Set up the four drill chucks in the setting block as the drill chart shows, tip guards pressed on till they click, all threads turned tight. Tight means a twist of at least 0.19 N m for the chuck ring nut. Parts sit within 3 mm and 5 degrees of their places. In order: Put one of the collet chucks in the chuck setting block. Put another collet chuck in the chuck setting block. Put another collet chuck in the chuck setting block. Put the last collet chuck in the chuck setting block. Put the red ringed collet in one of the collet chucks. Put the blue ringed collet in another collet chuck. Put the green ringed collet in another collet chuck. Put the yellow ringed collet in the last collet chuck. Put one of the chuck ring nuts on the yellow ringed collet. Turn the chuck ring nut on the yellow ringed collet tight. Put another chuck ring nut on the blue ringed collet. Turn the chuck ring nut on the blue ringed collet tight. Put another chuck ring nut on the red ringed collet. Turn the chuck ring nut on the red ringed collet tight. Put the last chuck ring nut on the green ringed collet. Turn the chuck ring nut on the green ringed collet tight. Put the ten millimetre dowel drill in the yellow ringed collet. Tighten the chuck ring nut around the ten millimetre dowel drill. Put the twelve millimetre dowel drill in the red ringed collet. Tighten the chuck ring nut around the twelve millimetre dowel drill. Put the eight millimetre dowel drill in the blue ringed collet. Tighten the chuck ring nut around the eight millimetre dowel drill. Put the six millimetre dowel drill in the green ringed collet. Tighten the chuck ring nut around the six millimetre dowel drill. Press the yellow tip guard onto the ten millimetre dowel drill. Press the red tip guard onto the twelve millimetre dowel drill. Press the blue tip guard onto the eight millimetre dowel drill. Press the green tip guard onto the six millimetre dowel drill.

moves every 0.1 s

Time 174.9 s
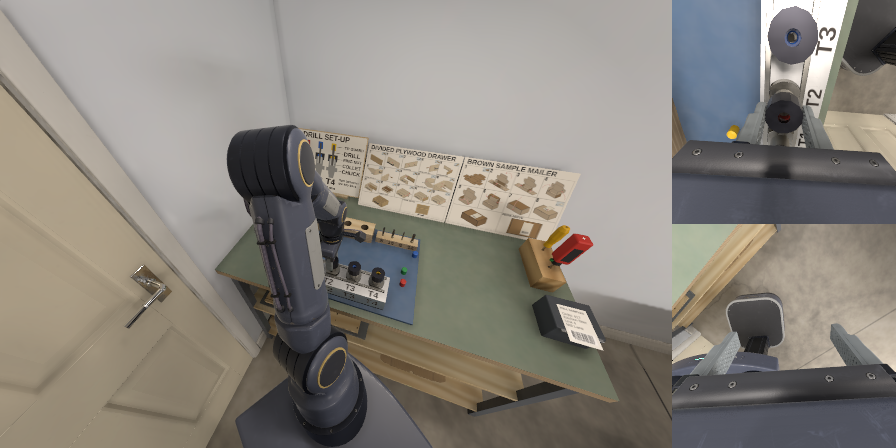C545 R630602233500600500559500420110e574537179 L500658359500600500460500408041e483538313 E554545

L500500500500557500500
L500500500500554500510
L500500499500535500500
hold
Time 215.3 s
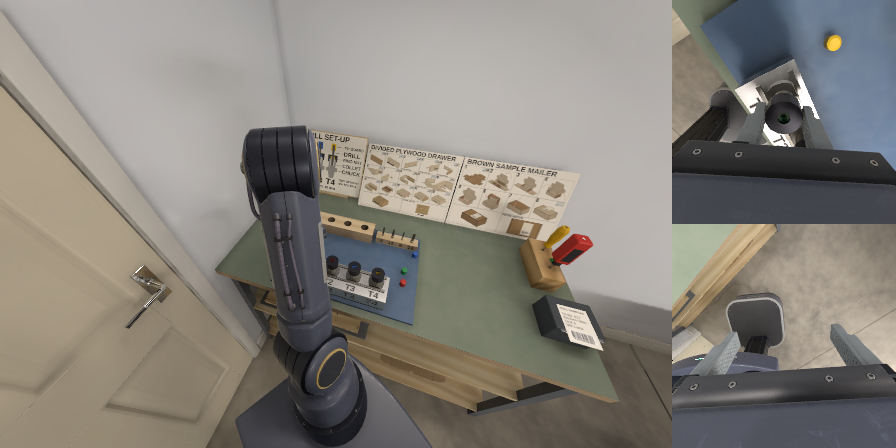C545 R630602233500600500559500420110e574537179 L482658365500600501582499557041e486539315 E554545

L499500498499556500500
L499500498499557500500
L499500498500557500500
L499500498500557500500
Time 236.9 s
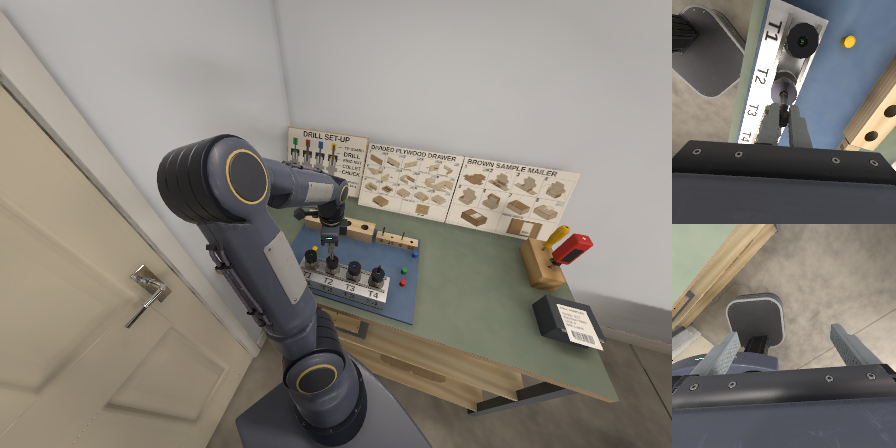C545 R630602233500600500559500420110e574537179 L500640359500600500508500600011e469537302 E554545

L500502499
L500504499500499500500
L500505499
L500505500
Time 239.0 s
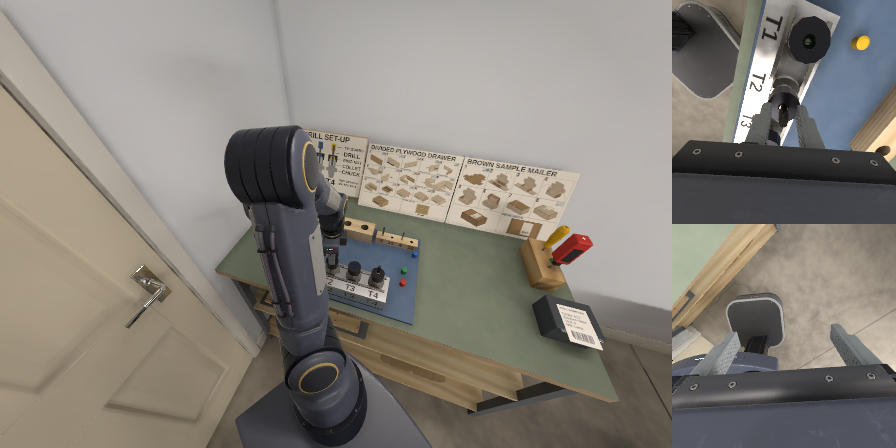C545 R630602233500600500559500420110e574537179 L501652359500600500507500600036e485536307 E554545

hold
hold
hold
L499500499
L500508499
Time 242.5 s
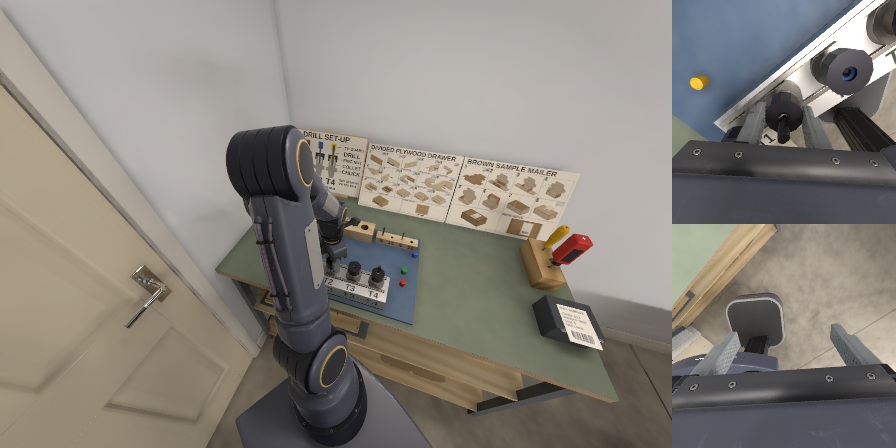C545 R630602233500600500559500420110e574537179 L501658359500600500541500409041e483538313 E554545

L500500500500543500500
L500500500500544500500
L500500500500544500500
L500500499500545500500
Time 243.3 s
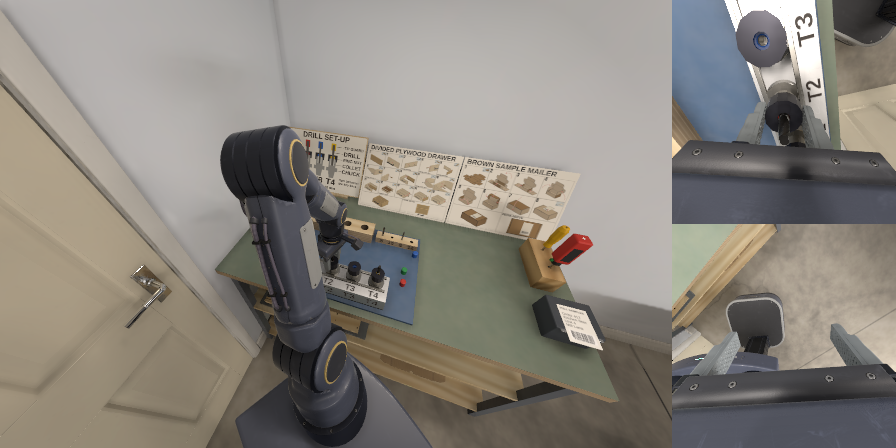C545 R630602233500600500559500420110e574537179 L501658359500600500436500423043e481538313 E554545

L500500500500514500500
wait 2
L500499500500501500510
L500499500500501500508
hold
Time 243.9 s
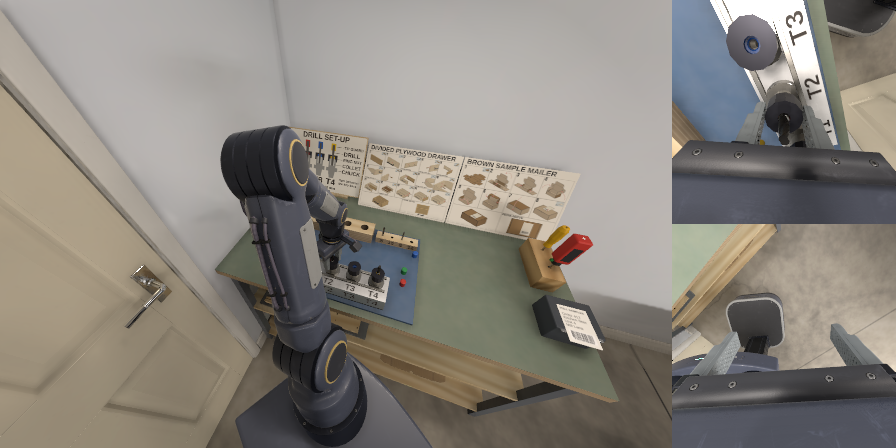C545 R630602233500600500559500420110e574537179 L501658359500600500431500428043e481539313 E554545

hold
L499500499
hold
L499498499
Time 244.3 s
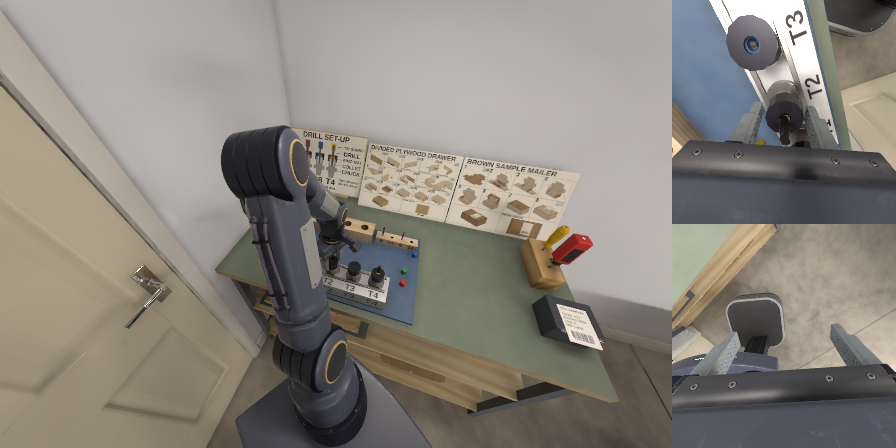C545 R630602233500600500559500420110e574537179 L501658359500600500430500428051e481539314 E554545

L499486499
L499471499
L500456500501499499500
L502450501500496500500
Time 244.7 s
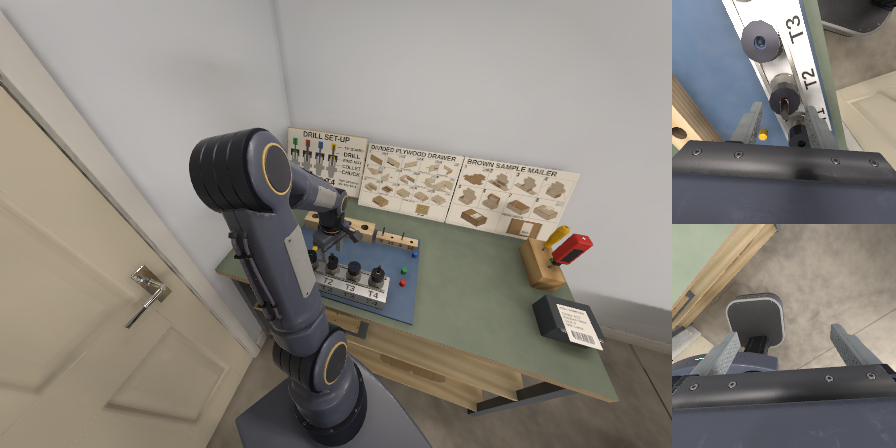C545 R630602233500600500559500420110e574537179 L501648359500600500430500428051e476536306 E554545

L514457511500485500500
L526471523500471500471
L537489532499460500500
L541502536499456500500
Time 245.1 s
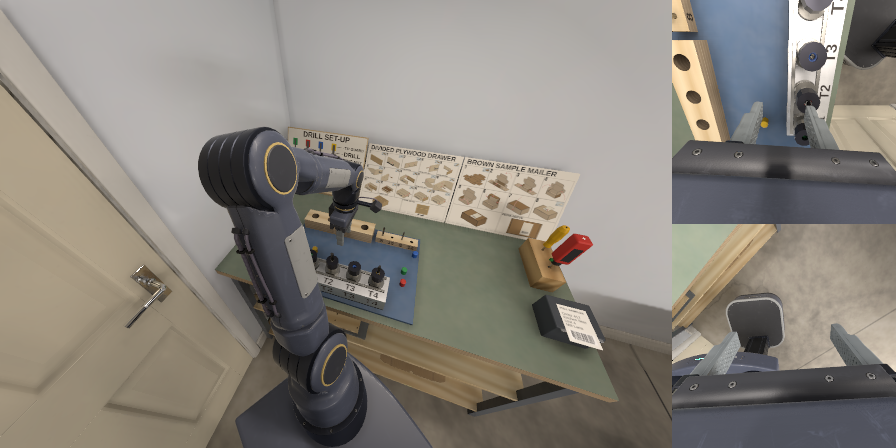C545 R630602233500600500559500420110e574537179 L512635369500600500469500405042e478537308 E554545

L542508537500455500500
L541509536501455500500
L540509535501454499500
L540509535501454499500e544518528
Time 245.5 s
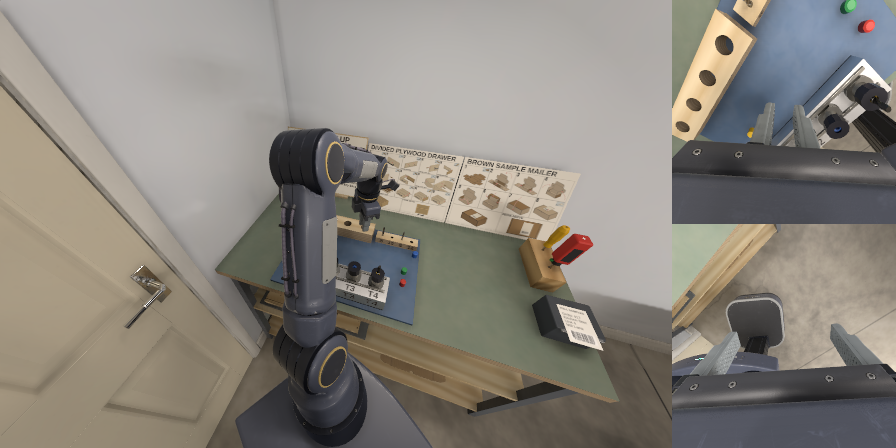C545 R630602233500600500559500420110e574537178 L530639384500600499533499406022e493543323 E554545

L541508536501454500500e546522526
L542509536501454500500e546527525
L539514535501456499500
L536521533501459499500
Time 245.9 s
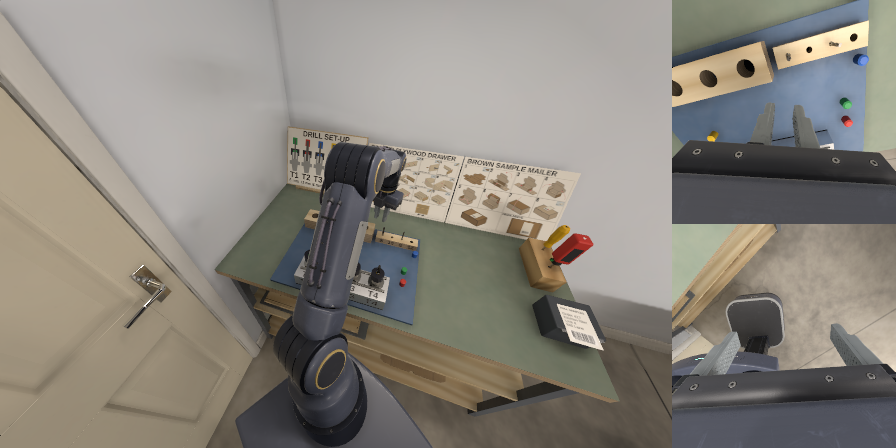C545 R630602233500600500559500420110e573536178 L547644399500600500583500445022e512553333 E554545

L527531525500468500500
L518539516500479500500
L508535508501489499500
L502524503501496499500
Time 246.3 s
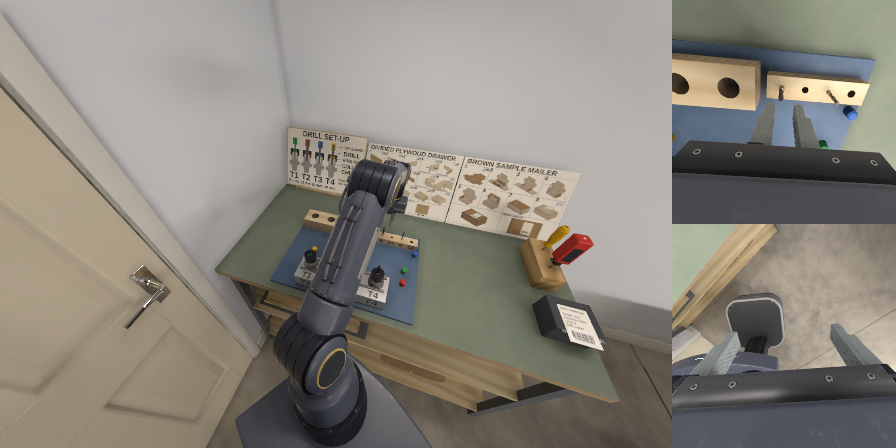C545 R629602233500600500560500420110e573536178 L554658405500600500595500469022e522566341 E554545

L499513500
L499507499
L499502499
hold
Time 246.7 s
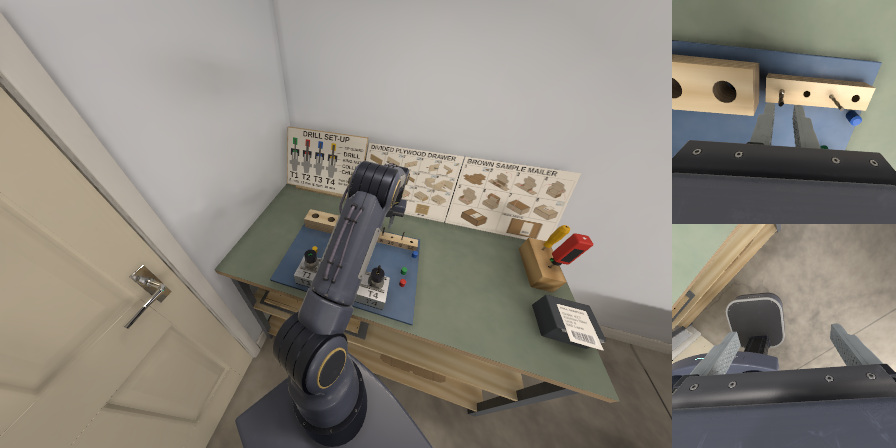C545 R629602233500600500559500420110e573536178 L554661406500600500595500469022e523568342 E554545

hold
L498506501
L497513502
L497519501
L498520500500499500478
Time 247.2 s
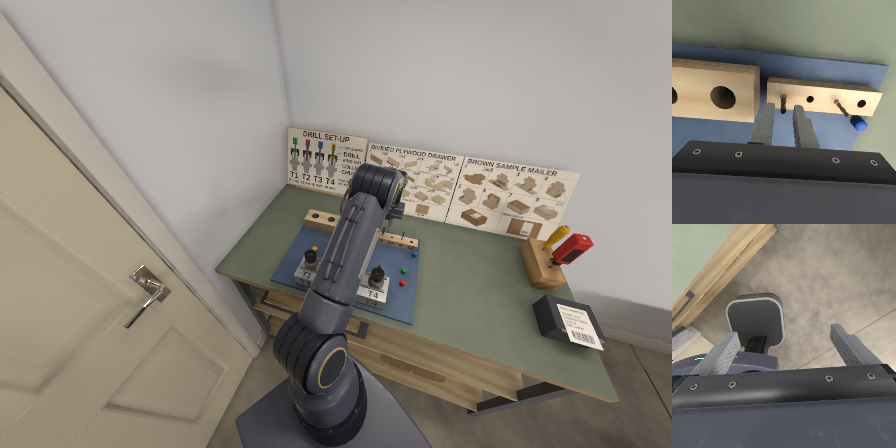C545 R629602233500600500559500420110e573536178 L553665406500600500595500469022e523570344 E554545

L499517499
L499510499
hold
hold
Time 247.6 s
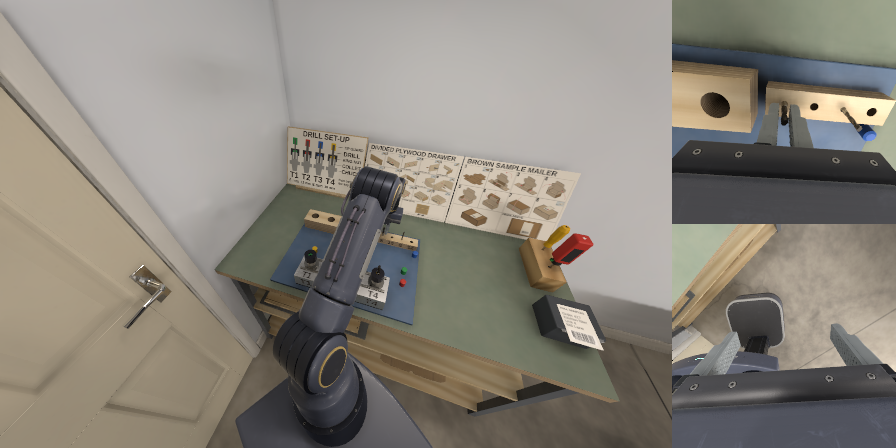C545 R629602233500600500559500420110e573536178 L553671406500600500595500470008e524573345 E554545

hold
hold
hold
L500499499
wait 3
L499486500
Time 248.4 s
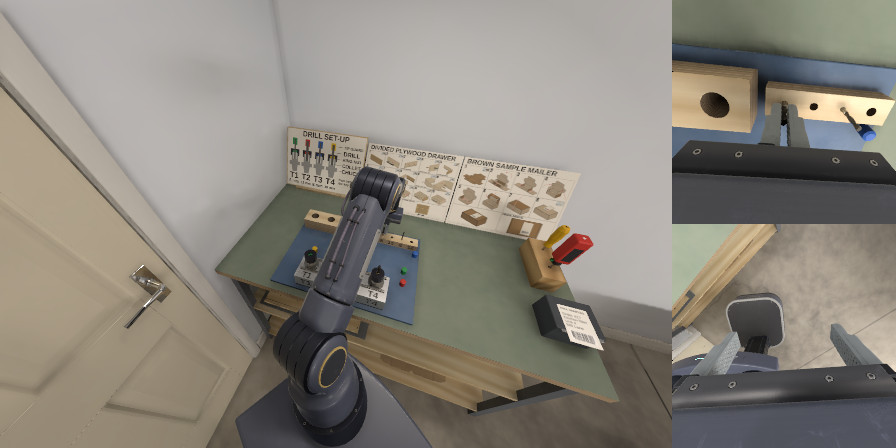C545 R629602233500600500559500420110e573536178 L553671406500600500595500470007e524573345 E554545

L499471499
L497457496501498500500
L494454489501494500500
L486459477500485500500
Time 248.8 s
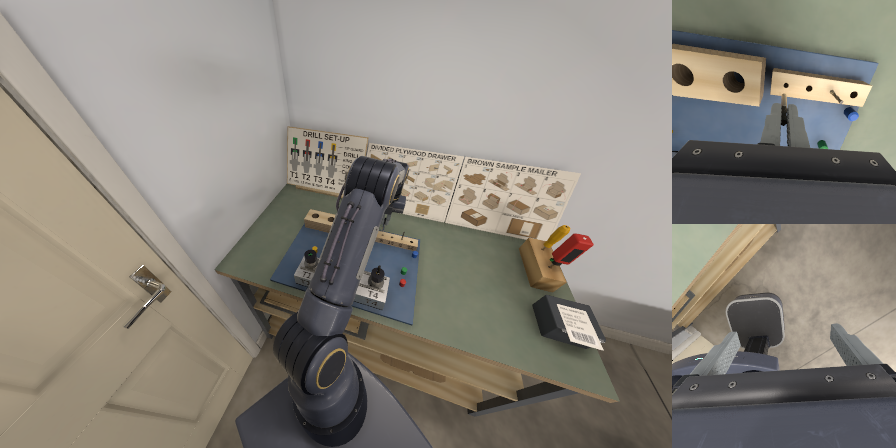C545 R629602233500600500559500420110e573536178 L551654404501600501597500476007e521564340 E554545

L479470466499477500500
L474478459499472500500
L473483456499469500500
L473486456500469500500
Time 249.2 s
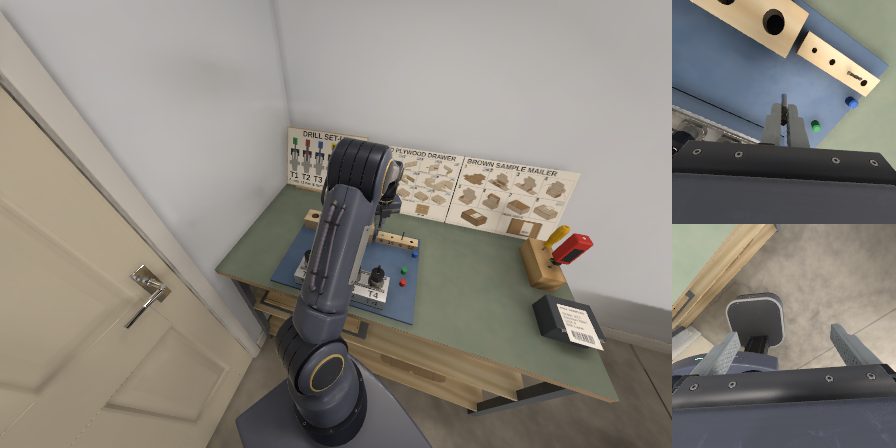C545 R629602233500600500559500420110e573536178 L541645387501600500599499517007e513549327 E554545

L472486455500469500500
L472485456499469501500
L472485456499469501500
L472486456499469500500
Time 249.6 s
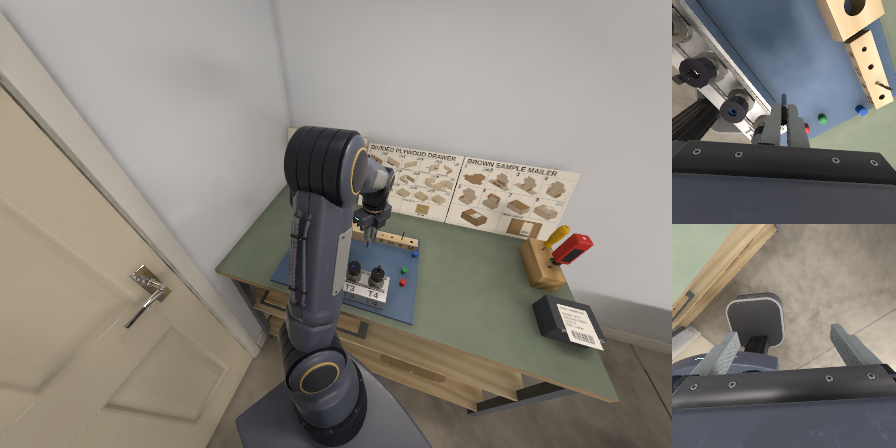C545 R630602233500600500559500420110e573537178 L531640371500600501585500553007e500538313 E554545

L472486456500469500500
L474489460499472500500
L477494464499475501500
L485503477500484501500
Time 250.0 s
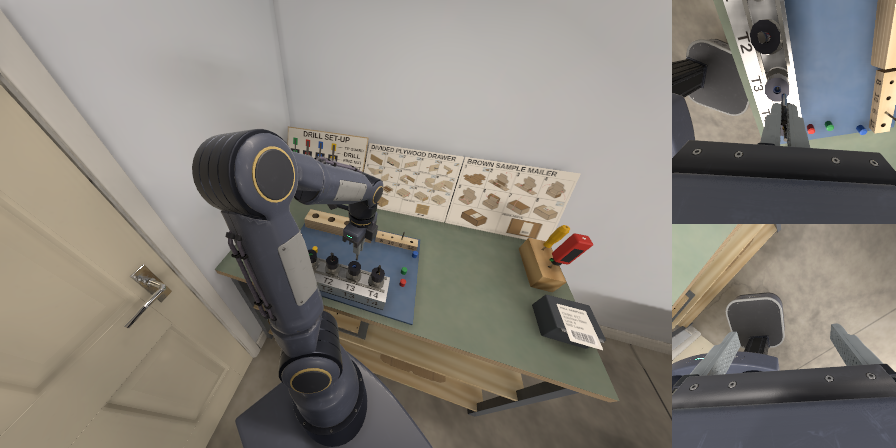C545 R630602233500600500559500420110e574537179 L521636355501600500556500583007e478536304 E554545

L494510491500493501500
L499510498
L500506500
hold
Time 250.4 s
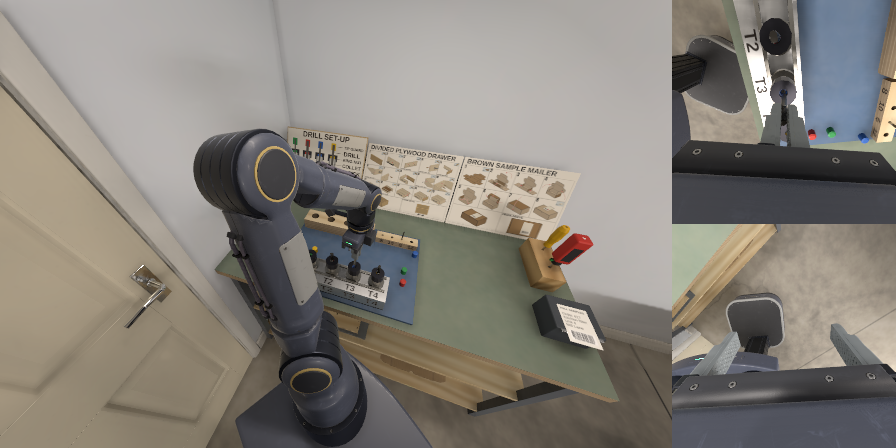C545 R630602233500600500559500420110e574537179 L519640352500600500551500586007e478536304 E554545

hold
hold
hold
L499501499
L499502498
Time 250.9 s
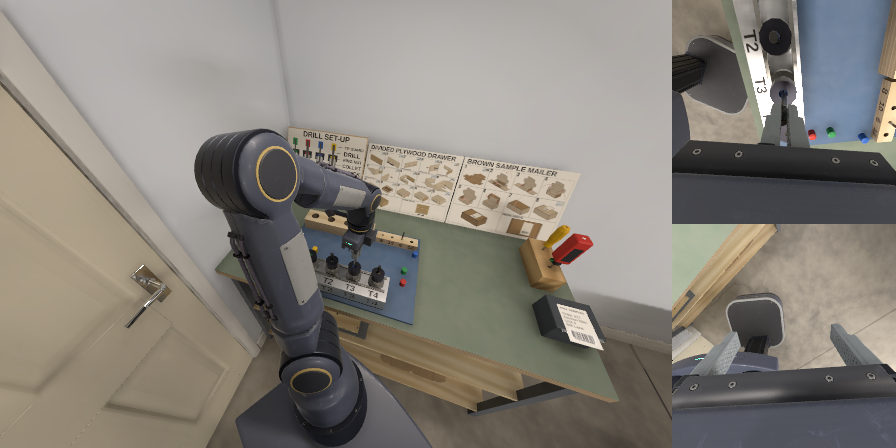C545 R630602233500600500559500420110e574537179 L519640352500600500551500586007e478536304 E554545

L499504498
L499505499
L499506500
L499505500
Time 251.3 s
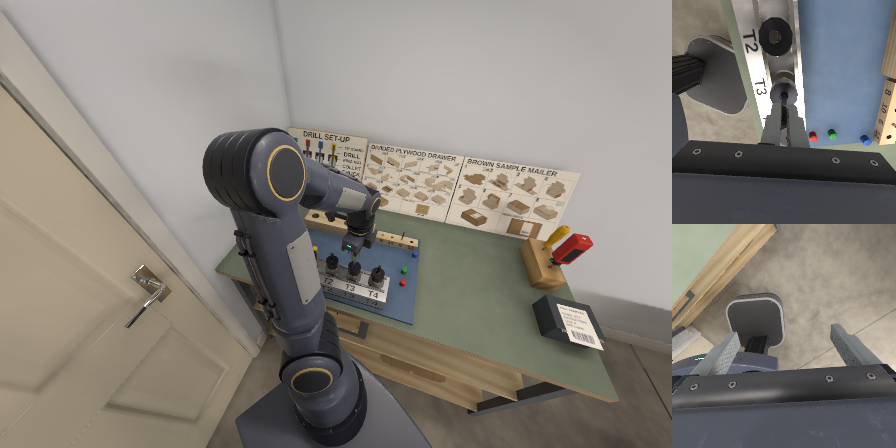C545 R630602233500600500559500420110e574537179 L519643352500600500551500586007e480535304 E554545

L499504499
L499503499
hold
hold
hold
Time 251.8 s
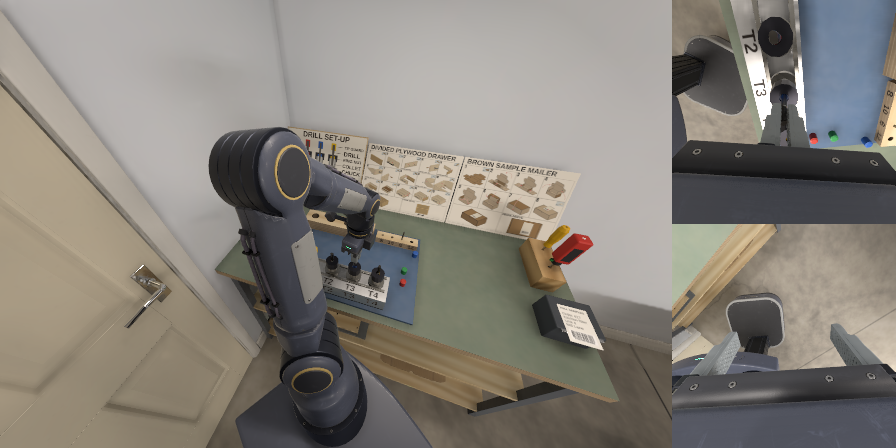C545 R630602233500600500559500420110e574537179 L519644352500600500551500586007e482535305 E554545

L500506499
L500512499
L499515499
L499514499e519500504
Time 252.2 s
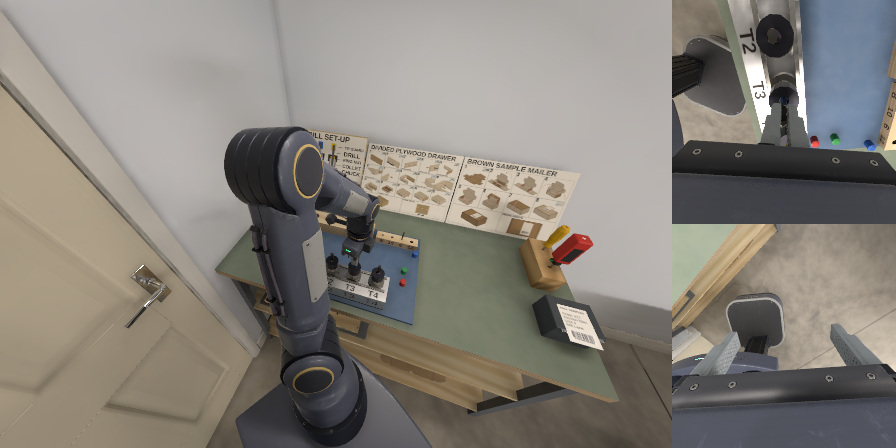C545 R630602233500600500559500420110e574537179 L519648352500600500551500586007e487535306 E554545

L499511500
L499507500500500499540
L499503499500500499540
L499500499500500500540
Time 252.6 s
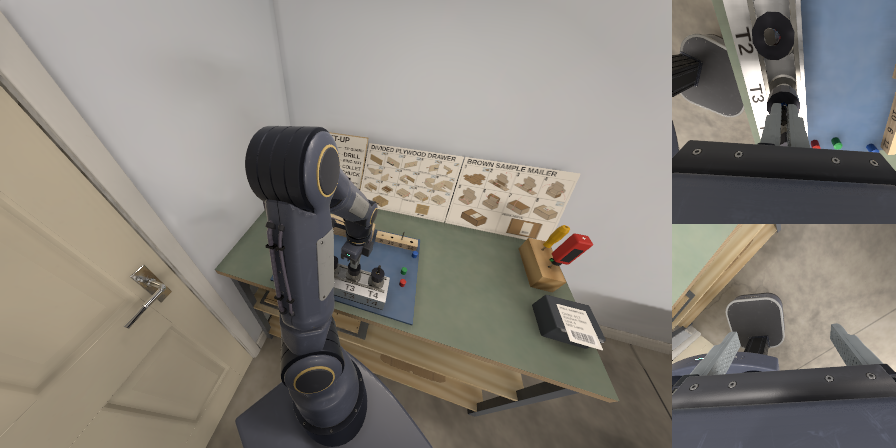C545 R630602233500600500559500420110e574537179 L519652352500600500551500586011e491535307 E554545

L499500499500500500540
hold
hold
L499501499
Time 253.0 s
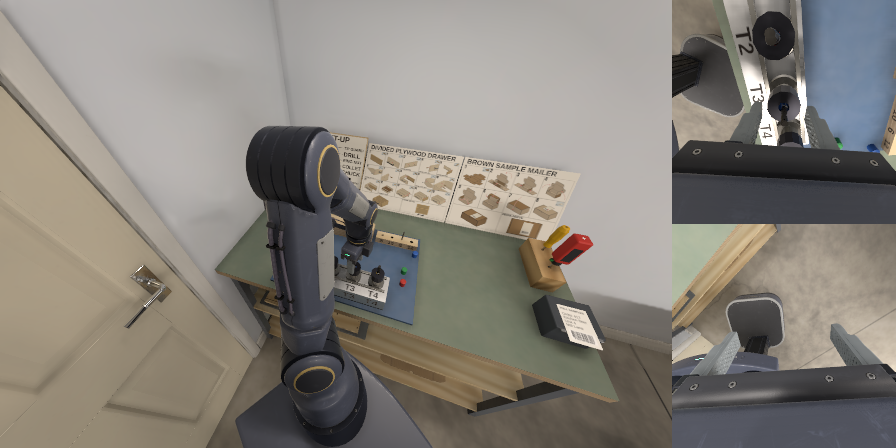C545 R630602233500600500559500420110e574537179 L519652352500600500551500586051e491535307 E554545

L499508500
L499515500501500500460
L499515500500500500460
L499509499500500500460
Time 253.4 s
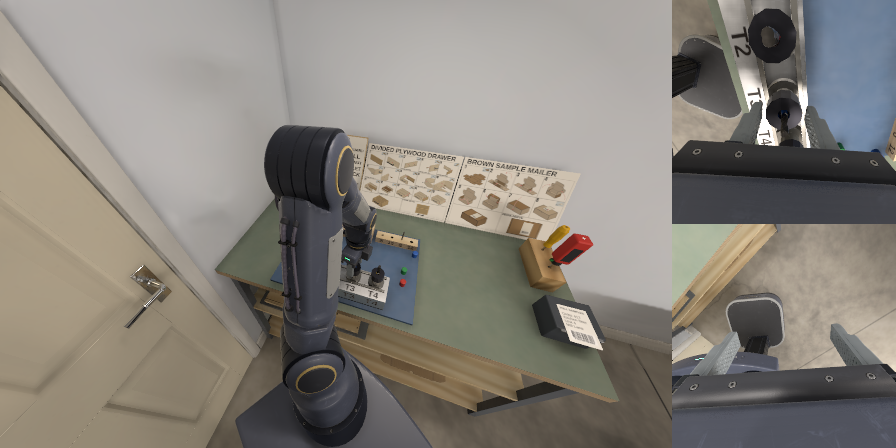C545 R630602233500600500559500420110e574537179 L519657352500600500551500586045e496536310 E554545

L499503500500500500460
L499502500501500500490
L499502500501500500490
L499502500500500500490
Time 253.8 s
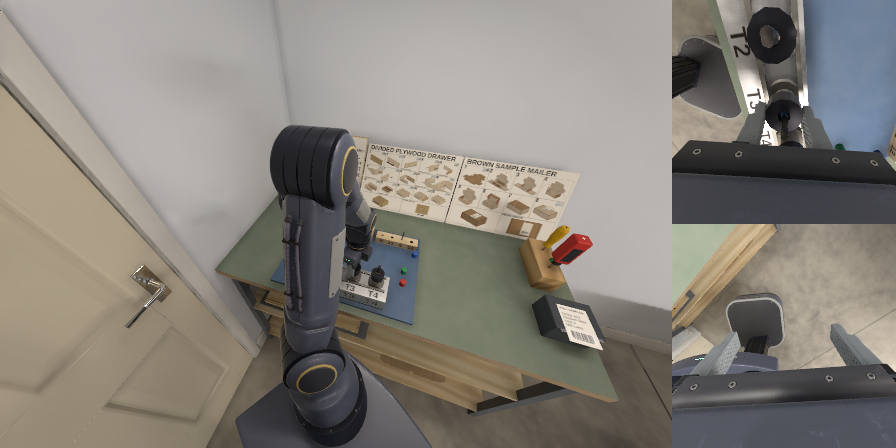C545 R630602233500600500559500420110e574537179 L519657353500600500552500586041e497537310 E554545

hold
hold
hold
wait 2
L499502500500523500500
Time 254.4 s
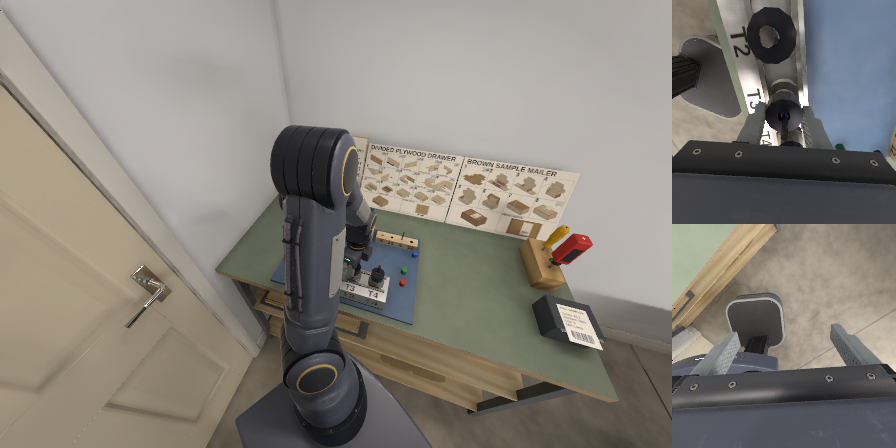C545 R630602233500600500559500420110e574537179 L519657353500600500552500586041e497537310 E554545

L499502500500546499500
L499502500500558499500
L499502500500559500500
L499502500500558500500
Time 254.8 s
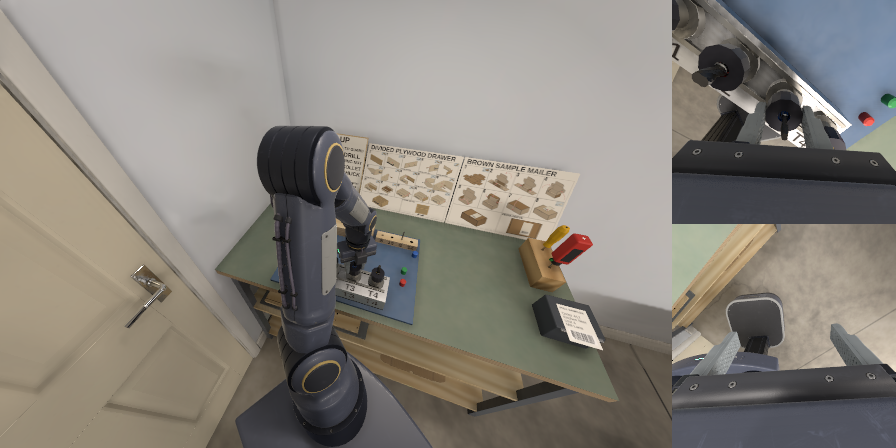C545 R630602233500600500559500420110e574537179 L519657352500600500598500520041e493537312 E554545

L499502500500559499500
L500502500500559499500
L500502500500559500500
L500502500500559500500
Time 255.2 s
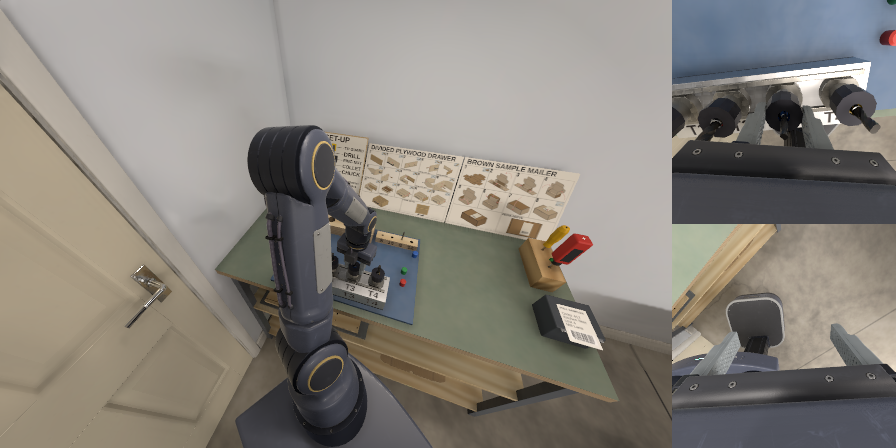C545 R630602233500600500559500420110e574537179 L519657352500600500581500441041e490538313 E554545

L500502500500558500500
L500502500500551500500
L500502500500543500500
L500502500500532500500
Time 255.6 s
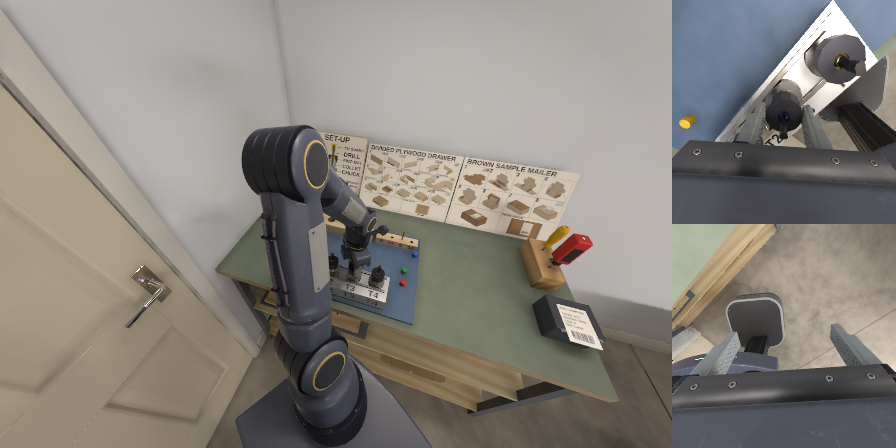C545 R630602233500600500559500420110e574537179 L519657353500600500531500405041e488538314 E554545

L500502500500522500500
L500502500500512500500
L500501500500507500500
hold
